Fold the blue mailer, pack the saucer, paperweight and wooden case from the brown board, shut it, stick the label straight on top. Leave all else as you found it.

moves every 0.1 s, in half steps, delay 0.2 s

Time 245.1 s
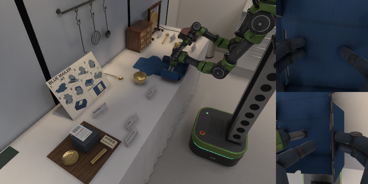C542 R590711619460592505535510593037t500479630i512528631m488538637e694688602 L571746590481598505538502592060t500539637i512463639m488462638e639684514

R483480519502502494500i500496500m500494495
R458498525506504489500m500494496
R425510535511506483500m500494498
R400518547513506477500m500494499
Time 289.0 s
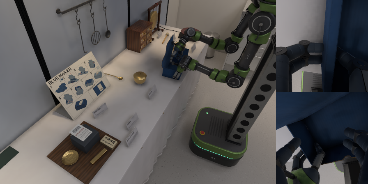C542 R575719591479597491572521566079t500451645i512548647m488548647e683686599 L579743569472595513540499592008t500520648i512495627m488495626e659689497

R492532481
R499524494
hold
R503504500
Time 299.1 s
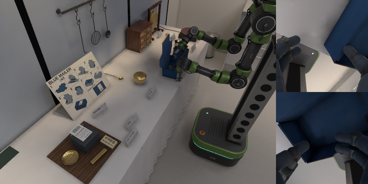C542 R587717604474596492569524568045t500469631i512531632m488531632e695688600 L580730558498596529497471596080t500550645i512453646m488453646e661689496

R565490606516482515500
R565488606515482514500 Lt500483501
R565490606516480512500
R564490607517482513500
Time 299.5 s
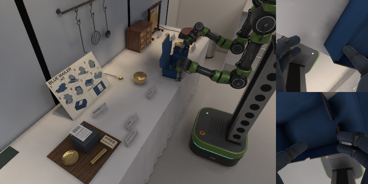C542 R596715620467594497560523576049t500466631i512533632m488533632e700688599 L579730558498596529497471596079t500549645i512453646m488453646e661689496

R564494607515482514500
R562500606510482513500
R555514606487486513500
R547528600465490513500
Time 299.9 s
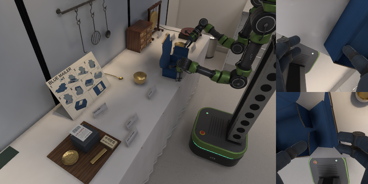C542 R608713640458591501548521585049t500466631i512533632m488533632e702689600 L579730558498596529497471596078t500547645i512453646m488453646e661689496

R536532584457494510500
R525526562464496507500 Lt500488502
R513516535479498504500 Lt500490502
Lt500492502
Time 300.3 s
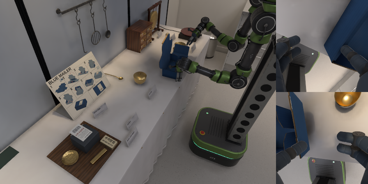C542 R615716654452587486541536583050t500466631i512533632m488533632e698688608 L579730558498596528496472596074t500544645i512453646m488453646e661689496

R500502503497500500500
Lt500492501
Lt500492501
Lt500492501
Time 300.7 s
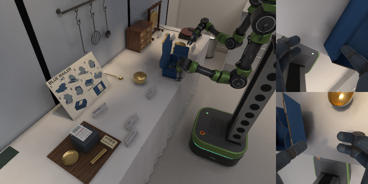C542 R617718659450584477540545580050t500466631i512533632m488533632e696687612 L579730558498596528496472596076t500546646i512453646m488453646e661689496

hold
R496502499 Lt500491501
R494504498
R491506498 Lt500489501
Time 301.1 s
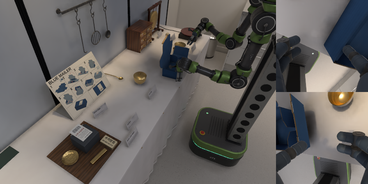C542 R618718659450584477540545580050t500466631i512533632m488533632e696687612 L579730558498596528497472596080t500549646i512453646m488453646e661689496

hold
hold
Lt500487501
hold
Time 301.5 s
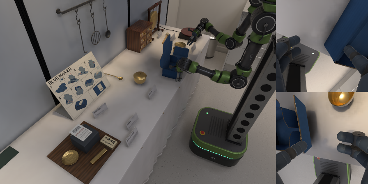C542 R617718659450584477540545580050t500466631i512533632m488533632e696687612 L580730558498596528497472596081t500550646i512453646m488453646e661689496

hold
Lt500487501
R497508498
R496524495497498500500
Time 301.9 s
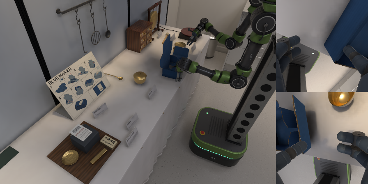C542 R617718659450584477540545580050t500466631i512533632m488533632e696687613 L580730558498596528497472596080t500550645i512453646m488453646e661689496

R495548491492496504500
R491574488489496507500
R488582483488496509500 Lt500487501
R486566476489494507500
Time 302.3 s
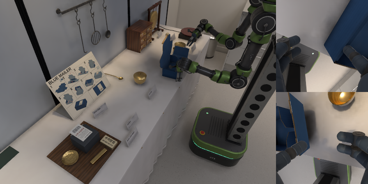C542 R616723658450583474538548579050t500466631i512533632m488533632e696687613 L579730558498596528497472596079t500549645i512453646m488453646e661689496

R479538461491492505500
R468508443494490505500
R462490425494488505500
R456480413494486505500 Lt500487502
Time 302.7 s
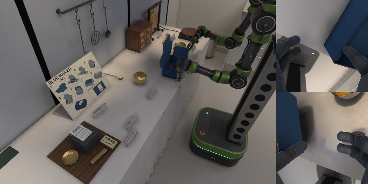C542 R615733654447579468534554577050t500466631i512533632m488533632e695687613 L579730558498596528497472596079t500549645i512453646m488453646e661689496

R455480407494484505500
R455486407495482506500
R456494410499480507500
R459504410501478508500
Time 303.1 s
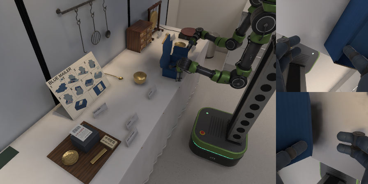C542 R607730639448576461525558578049t500466631i512533632m488533632e695687609 L580730558498596528497472596080t500550646i512453646m488453646e661689496

R462514412503478510500 Lt500485501
R468522417500484510500
R475526430504492505500 Lt500484501
R484528449516504495500t500499501
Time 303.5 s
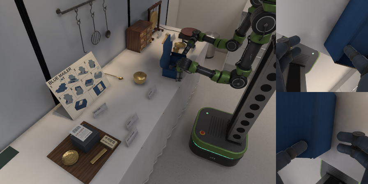C542 R601730624450574455512558580049t500467630i512533632m488533632e694687606 L580730558498596528497472596081t500550646i512453646m488453646e661689496

R490528467534512486500t500499501 Lt500484501
R493528479544520479500
R495526486550522475500 Lt500483500
R497524490552522472500
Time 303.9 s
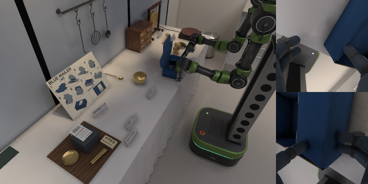C542 R599735616451580464516549586050t500465631i512533632m488533632e699688601 L580730558498596528497472596080t500550646i512453646m488453646e661689496

R498522493551522474500
R498520493547520476500
R496516495536516480500
R497508498523510487500 Lt500483501
